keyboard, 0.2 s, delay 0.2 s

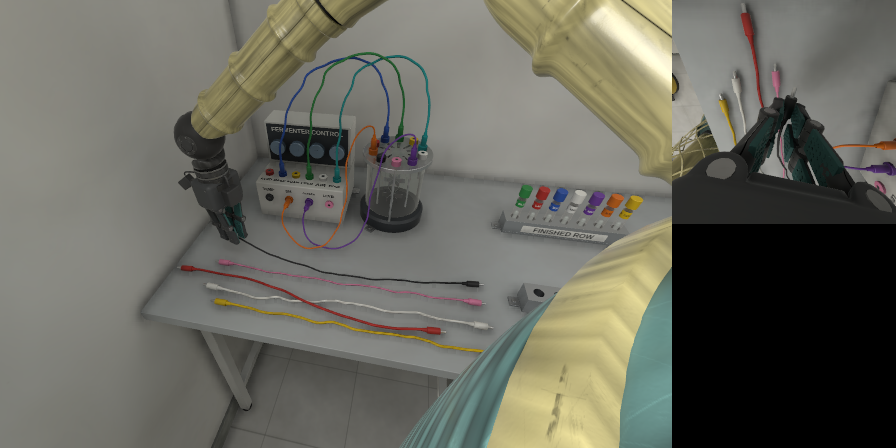R -239 498 549, 5 100 -3, 53 0 85, 12. Base. Camera 602, -1 66 75, 100 1 0

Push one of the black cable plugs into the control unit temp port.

> d4 r20 w8 e8 x12
